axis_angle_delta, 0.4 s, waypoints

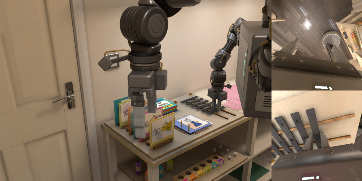R 189 -539 815, 0 0 -100, -77 64 0, 24. L 383 501 1247, 0 0 -100, 0 -100 0, 110. Base. Camera 258 1029 1521, 25 -90 -35, -97 -25 -4

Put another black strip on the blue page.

right position: 0.0 0.0 0.7; rotation: -0.02 0.00 1.00 0.2; gripper: 0.0
left position: 0.0 0.0 0.0
base: 0.0 0.0 0.0
